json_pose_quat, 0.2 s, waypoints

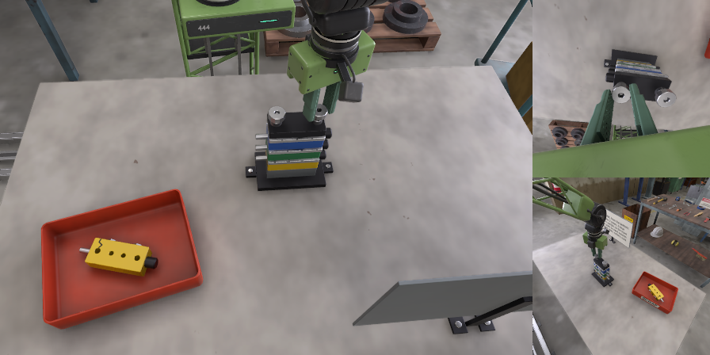R 815 76 169, 0 0 -100, 27 -96 0, 27. Base. Camera 1205 -108 638, -52 13 -85, 21 98 3
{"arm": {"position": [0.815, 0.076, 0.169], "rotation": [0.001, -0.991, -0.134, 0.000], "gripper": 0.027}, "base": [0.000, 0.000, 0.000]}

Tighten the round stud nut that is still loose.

{"arm": {"rotation": [0.001, -0.985, -0.175, 0.000], "gripper": 0.037}}
